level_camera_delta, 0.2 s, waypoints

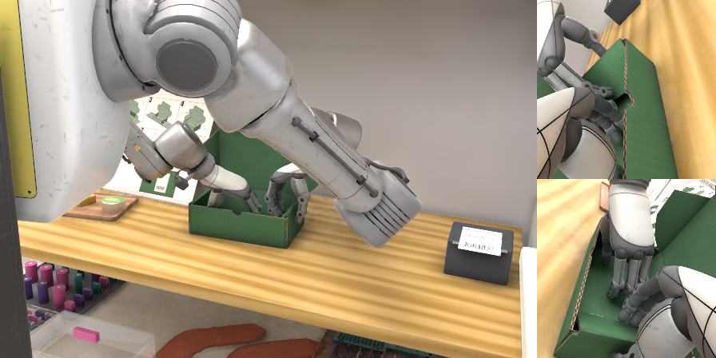R 56 489 1219, 0 100 1, -79 -1 61, 38, tips 14 23 133, 24 76 134, 6 79 134, -11 80 131. L -66 521 1242, 1 97 26, -100 4 -8, 52, tips 14 -22 134, 25 -94 135, 7 -87 135, -11 -88 132. Base. Camera 540, 1 31 95, 100 -3 0

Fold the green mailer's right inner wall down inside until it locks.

R502510499499500500485t501513498i500496500m500496500r500498500 L496517499499500502478t501492499i500526498m500500500r500500500 B500500500
